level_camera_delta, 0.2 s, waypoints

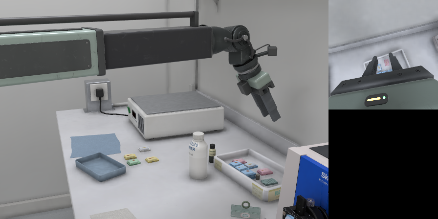R 306 327 1057, 47 87 15, 31 -1 -95, 39. Camera 532, 0 28 96, 100 1 0

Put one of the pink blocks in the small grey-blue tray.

R500525500501500498500
